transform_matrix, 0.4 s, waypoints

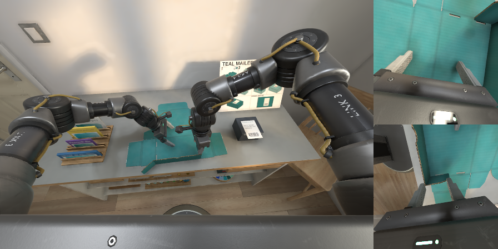R 430 -53 101, 0 1 -100, 97 26 0, 53. L 537 83 19, 4 -53 -84, -100 -9 1, 110. Base. Head 0 53. Camera 123 -1 664, 61 0 -79, 0 -100 0
right matrix: -0.260 0.966 0.000 0.430 0.965 0.260 0.008 -0.053 0.008 0.002 -1.000 0.101; gripper: 0.053
left matrix: 0.084 -0.996 0.040 0.537 -0.840 -0.092 -0.534 0.083 0.536 0.011 -0.844 0.019; gripper: 0.110
base: 0.000 0.000 0.000
head: 0.002 0.920

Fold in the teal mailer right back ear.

right matrix: -0.168 0.986 -0.003 0.416 0.986 0.168 0.001 -0.047 0.002 -0.003 -1.000 0.097; gripper: 0.066
left matrix: 0.093 -0.995 0.024 0.538 -0.839 -0.091 -0.537 0.082 0.536 0.030 -0.844 0.019
